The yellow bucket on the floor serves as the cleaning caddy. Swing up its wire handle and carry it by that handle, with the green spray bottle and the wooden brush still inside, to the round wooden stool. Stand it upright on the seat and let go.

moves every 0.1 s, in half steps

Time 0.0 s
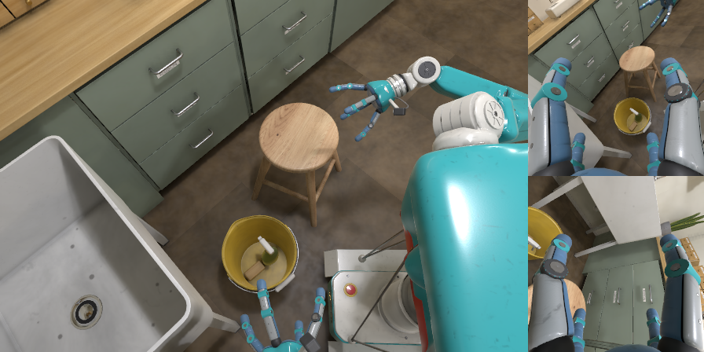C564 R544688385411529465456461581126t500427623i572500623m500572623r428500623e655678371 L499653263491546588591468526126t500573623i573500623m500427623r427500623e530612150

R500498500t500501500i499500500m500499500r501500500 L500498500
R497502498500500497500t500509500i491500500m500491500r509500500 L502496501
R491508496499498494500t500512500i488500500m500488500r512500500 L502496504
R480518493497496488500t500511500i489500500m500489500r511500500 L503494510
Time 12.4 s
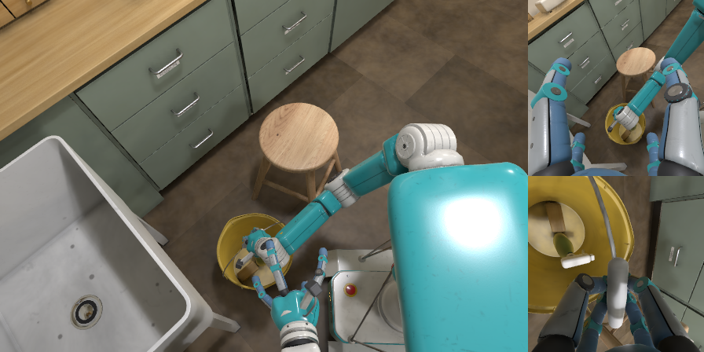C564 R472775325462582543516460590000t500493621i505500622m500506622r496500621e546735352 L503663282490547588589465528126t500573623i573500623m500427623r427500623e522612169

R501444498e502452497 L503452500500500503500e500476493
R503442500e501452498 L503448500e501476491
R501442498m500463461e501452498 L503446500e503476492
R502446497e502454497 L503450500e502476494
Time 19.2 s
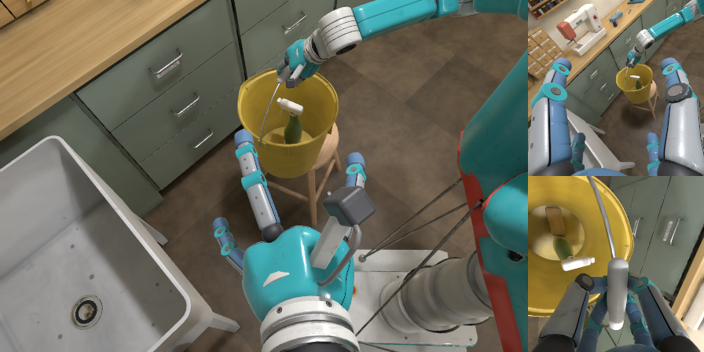C564 R504662399450582528485460590000t500493621i505500622m500506622r496500621e599617408 L503571282490546588589465528126t500573623i573500623m500427623r427500623e524547164

R536500580500494500500i466502468r533502469e552452527
R530500568t500523483i466502468r533502469e540460519
R525498555500498500500i466502468r533502469e530468514
R521498542i466502468r533502469e522476511
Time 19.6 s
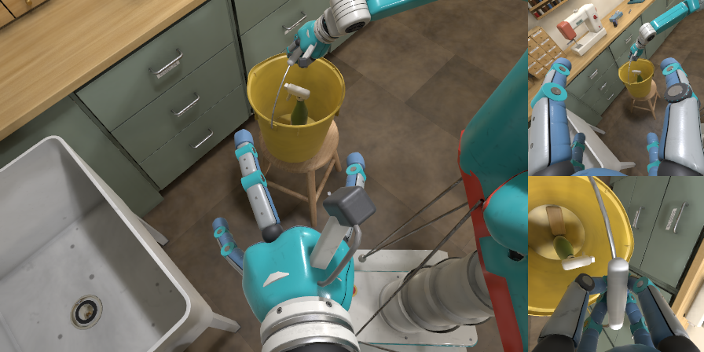C564 R511664415449582526482460590000t500493621i505500622m500506622r496500621e608608413 L503571282490546588589465528126t500573623i573500623m500427623r427500623e524546164

R515496528i466502468r533502469e514484508
R510494517i466502468r533502469e508488506
R506492509i466502468m500461450r533502469e505492503
Ri466502468r533502469e502496501
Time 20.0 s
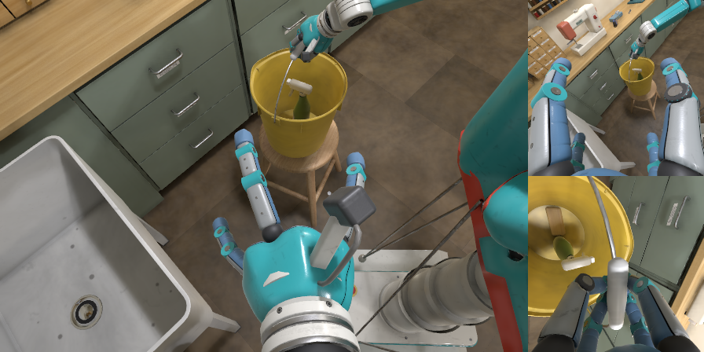C564 R512665419450582527482460590000t500493621i505500622m500506622r496500621e609606414 L503571282490546588589465528126t500573623i573500623m500427623r427500623e524546164

Ri466502468r533502469
Ri466502468r533502469
Ri466502468r533502469
Ri466502468r533502469
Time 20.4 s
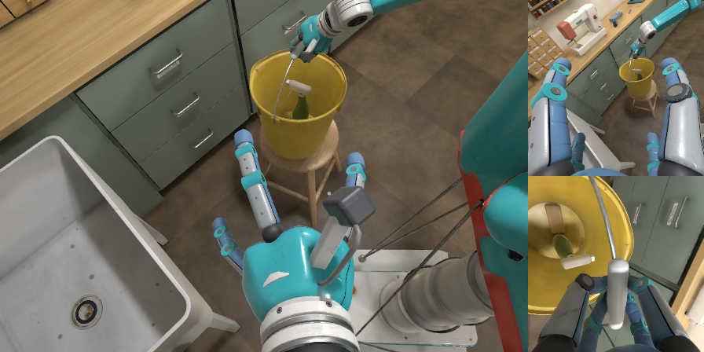C564 R512665419450582527482460590000t500493621i505500622m500506622r496500621e610606414 L503571282490546588589465528126t500573623i573500623m500427623r427500623e524546164

Ri466502468m500461449r533502469
R504492498i466502468r533502469
Ri466502468r533502469
Ri466502468r532502469
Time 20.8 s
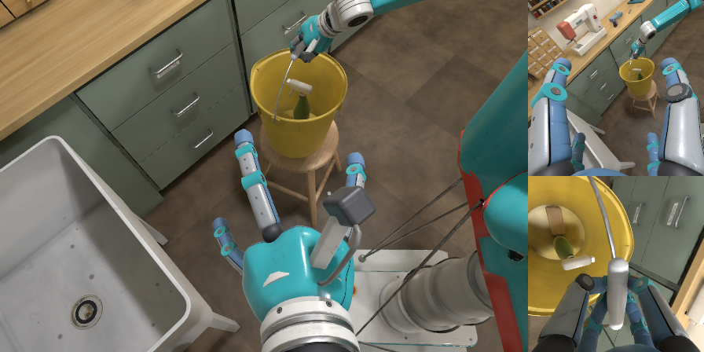C564 R513665419450582527482460590000t500493621i505500622m500506622r496500621e610606414 L503571282490546588589465528126t500573623i573500623m500427623r427500623e524546164

Ri466502468r532502469
Ri466502469r532502469
Ri466502468r533502469
R501498498i466502468m500461448r533502469
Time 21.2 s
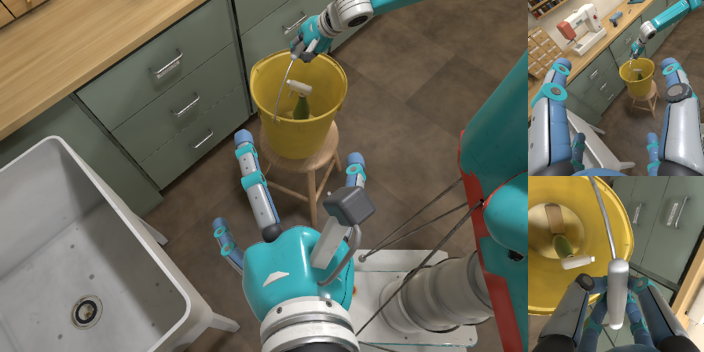C564 R513665419450582527482460590000t500493621i505500622m500506622r496500621e610606414 L503571282490546588589465528126t500573623i573500623m500427623r427500623e524546164

R501502498i466502468r532502469
R503504500i466502469r532502469
R503504500t500522483i466502469r532502469
R504504498i466502469r532502469
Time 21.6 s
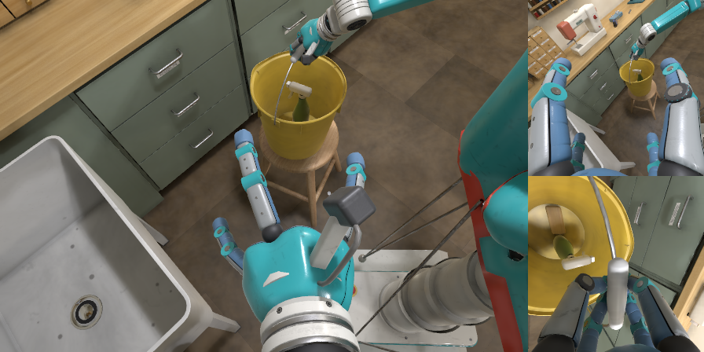C564 R513667419450582527482460590000t500493621i505500622m500505622r496500621e610607413 L503571282490546588589465528126t500573623i573500623m500427623r427500623e524546164

R502504497i466502468r532502469
R503504500i466502468m500461447r532502469
R503504500i466502468r532502469
R503504500i466502469r532502469
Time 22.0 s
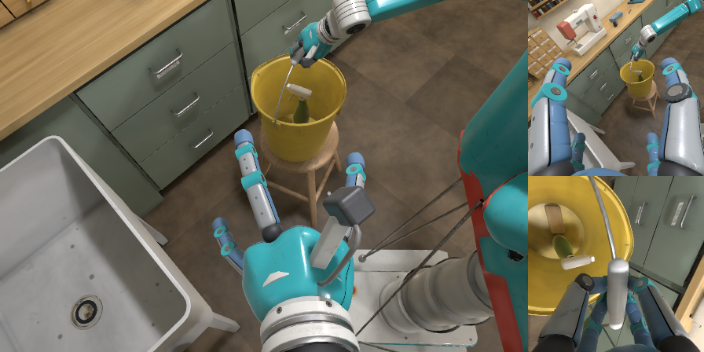C564 R513670419450582527482460590000t500493621i505500622m500505622r496500621e609609412 L503571282490546588589465528126t500573623i573500623m500427623r427500623e524546164

R501504498i466502469r532502469
R501502498i466502469r532502470
R501502498i466502469r532502470
R504506498t500522484i466502469r532502470
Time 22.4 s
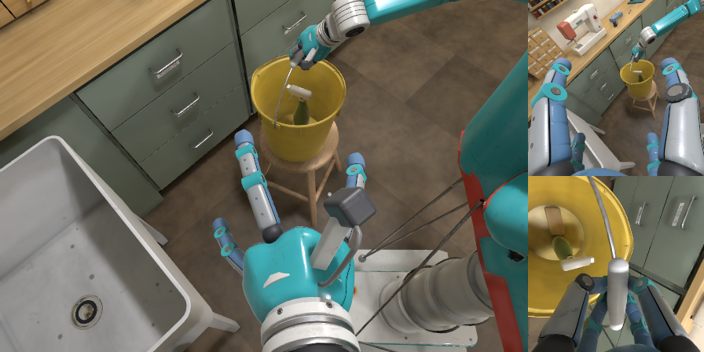C564 R512671419449582527482460590000t500493621i505500622m500505622r496500621e609610412 L503571282490546588589465528126t500573623i573500623m500427623r427500623e524546164

R503492500500500500500i466502469m500461446r532502469
R504490501i466502469r532502469
Ri466502469r532502469
Ri466502469r532502469
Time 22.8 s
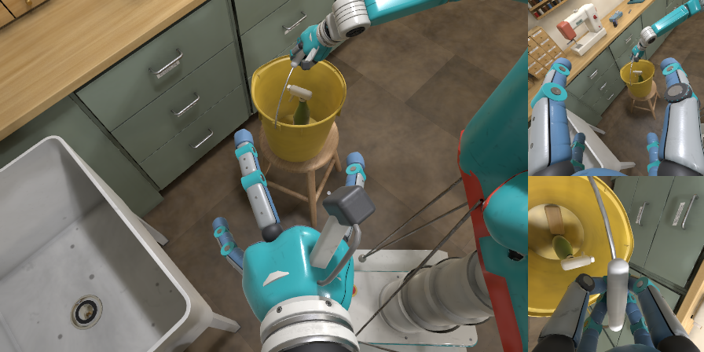C564 R513671419449582527482460590000t500493621i505500622m500505622r496500621e609610411 L503571282490546588589465528126t500573623i573500623m500427623r427500623e524546164

Ri466502469r532502469
Ri466502469r532502469
R503494500i466502469r532502469
R503498500i466502469r532502469
R503502500i466502469r532502469
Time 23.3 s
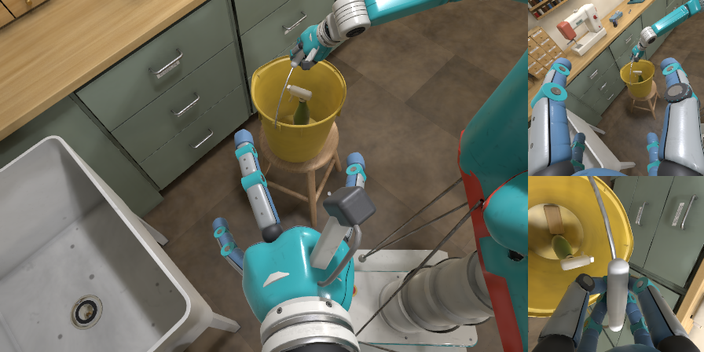C564 R512671419449582527482459590000t500493621i505500622m500505622r496500621e609610411 L503571282490546588589465528126t500573623i573500623m500427623r427500623e524546164

Ri466502469r532502469
Ri466502468r532502469
Ri466502468r532502469
Ri466503468r534500464
R502502501t500516490i474502480m499466465r527500477
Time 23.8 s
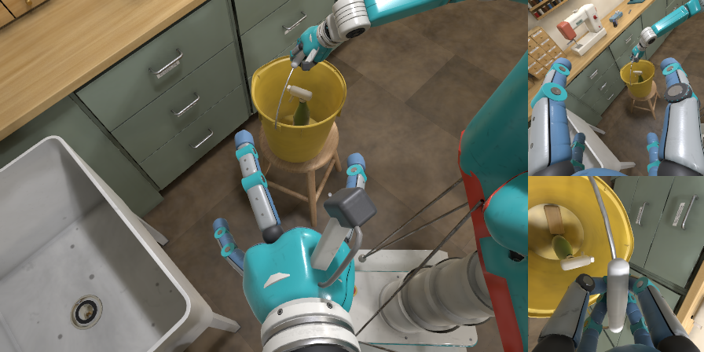C564 R513672419449582527482460590000t500493621i505500622m500506622r496500621e609610411 L503571282490546588589465528126t500573623i573500623m500427623r427500623e524546164

R502500501t500505497i491501495m500488492r509500494
R503496500t500499500i501500500m500501500r499500500
Rt500498500i502500500m500502500r498500500
R504492498t500498499i503500499m500502499r497500499
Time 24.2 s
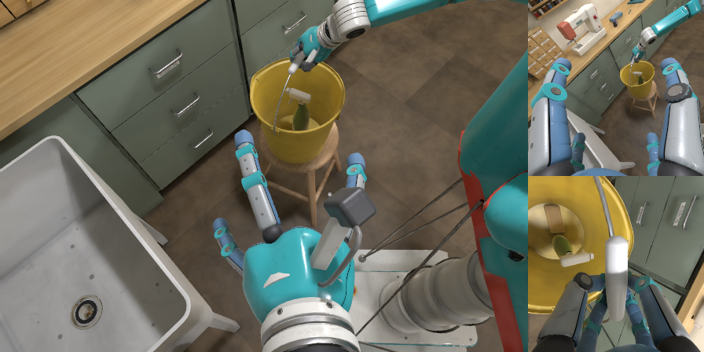C564 R513672419449582527482460590006t500489623i508500623m500509623r493500622e610611411 L503571282490546588589465528126t500573623i573500623m500427623r427500623e524546164

Rt500497499i504500499m500503499r496500500
R503492500t500486500i516500500m500513500r486500501
R504494498t500475500i526500500m500521501r477500502
R504496498t500470500i528500501m500527501r472500501
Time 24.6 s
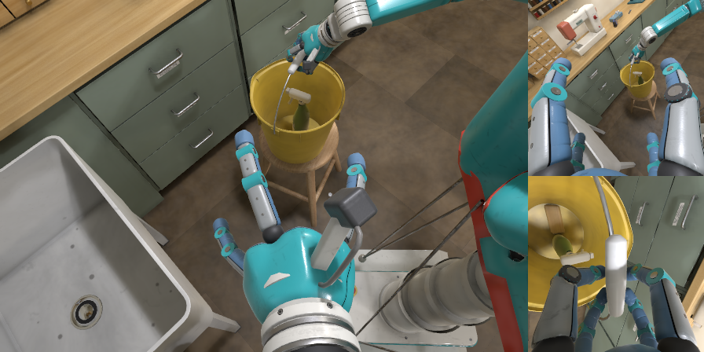C564 R513671418449582527482460590039t500471623i525500623m500523623r478500623e610610411 L503571282490546588589465528126t500573623i573500623m500427623r427500623e524546164

R504496498t500483500
Rt500494500r487500500
R503494500t500501501
R504492498
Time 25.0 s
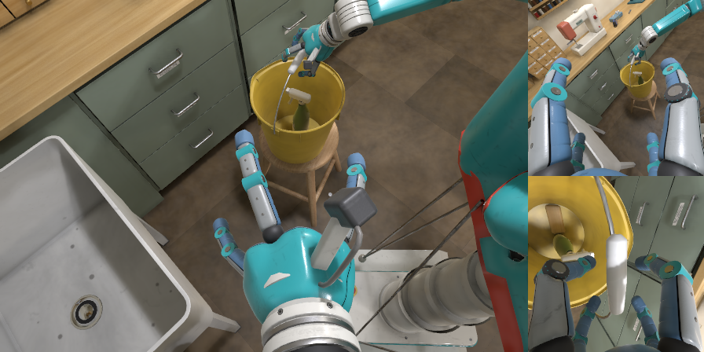C564 R514671418449582527482460590066t500460623i539500623m500539623r461500623e611610411 L503571282490546588589465528126t500573623i573500623m500427623r427500623e524546164

R508488496m500501500
R513480492
R525464486
R538452481
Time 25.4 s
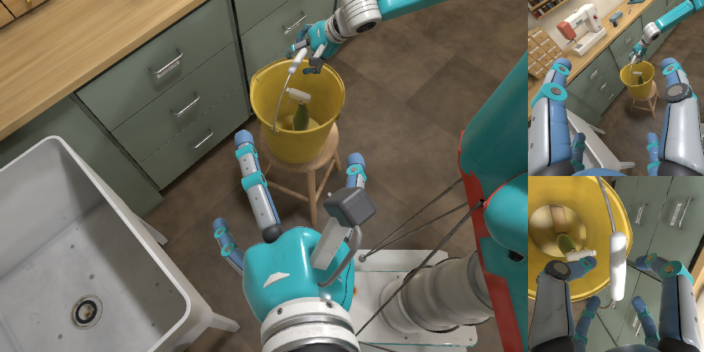C564 R518665416449582527482460590065t500460623i540500623m500539623r461500623e614607412 L503571282490546588589465528126t500573623i573500623m500427623r427500623e524546164

R551446473
R559446469e554458504
R559454469
R551466473
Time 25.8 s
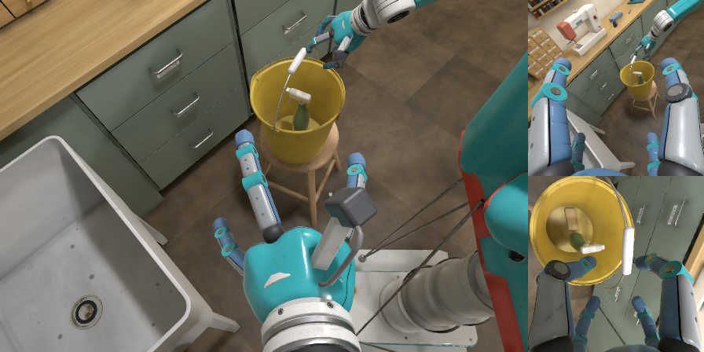C564 R530655410449582527482460590065t500460623i540500623m500539623r461500623e625599413 L503571282490546588589465528126t500573623i573500623m500427623r427500623e524546164

R537478480
R523486489500498500500
R511492495
R503496500500500500500
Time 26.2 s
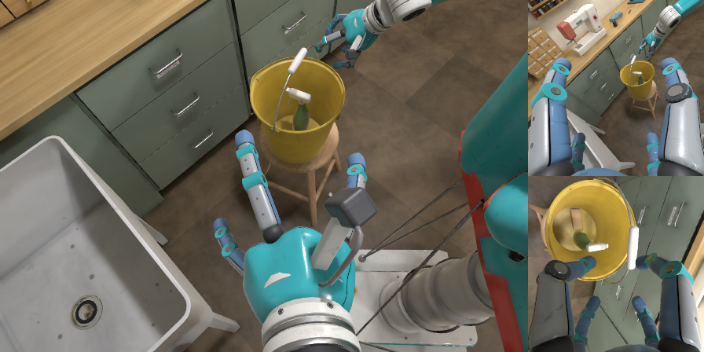C564 R534652408449582526482460590065t500460623i540500623m500539623r461500623e630597411 L503571282490546588589465528126t500573623i573500623m500427623r427500623e524546164

hold
R500498500
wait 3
R500500500
hold
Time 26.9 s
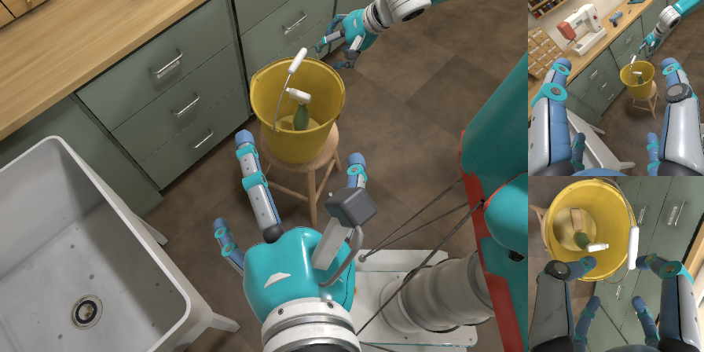C564 R534653408449582526482460590065t500460623i540500623m500539623r461500623e630597411 L503571282490546588589465528126t500573623i573500623m500427623r427500623e524546164

hold
hold
hold
hold
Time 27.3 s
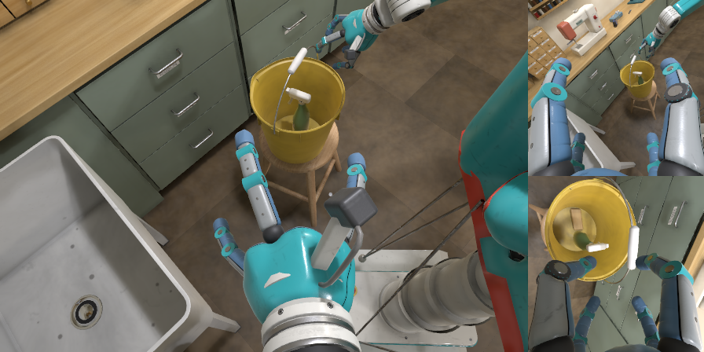C564 R534653408449582527482460590065t500460623i540500623m500539623r461500623e630597411 L503571282490546588589465528126t500573623i573500623m500427623r427500623e524546164

hold
hold
hold
hold
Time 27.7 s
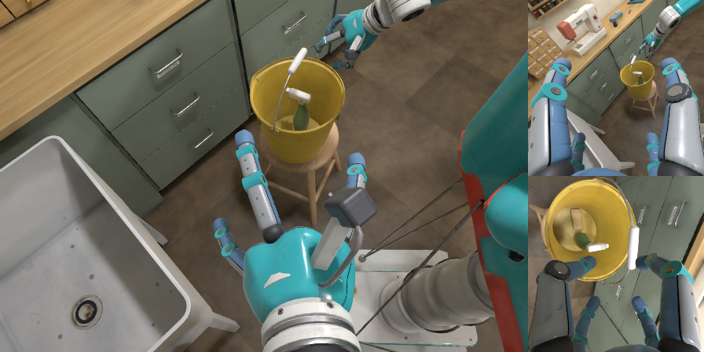C564 R534653408449582527482460590065t500460623i540500623m500539623r461500623e630597411 L503571282490546588589465528126t500573623i573500623m500427623r427500623e524546164

done
